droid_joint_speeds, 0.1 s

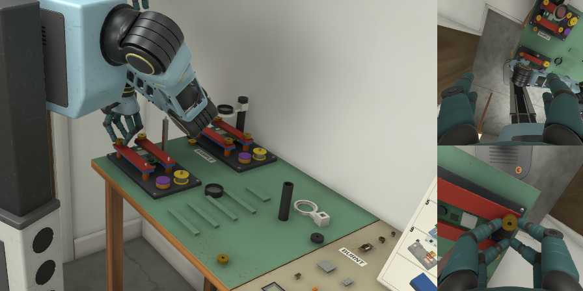R joints 40 3 -71 90 -141 100 161, 355 63 66, 0 0 -100, -5 100 0, 19, tips 19 -18 131, 19 17 131, -19 6 127, -19 -7 127. L joints 128 36 -97 104 -57 97 -22, 397 108 438, 0 0 -100, 0 -100 0, 112, tips 19 66 131, 19 -66 131, -19 -66 131, -19 66 131. Torso joints 755. Base. Camera -737 -825 759, 79 42 -45, 50 -86 8

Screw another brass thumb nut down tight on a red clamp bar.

[0.01, 0.00, -0.01, 0.00, 0.01, -0.01, 0.01, 0.96, 0.000, 0.008, -0.010, 0.000, 0.000, -0.010, 0.000, -0.018, -0.017, 0.000, 0.010, -0.010, 0.00, 0.00, 0.00, 0.00, 0.00, 0.00, 0.00, 0.00, 0.000, 0.000, 0.000, 0.000, 0.000, 0.000, 0.000, 0.000, 0.000, 0.000, 0.000, 0.000, 0.000, 0.000, 0.000, 0.00]
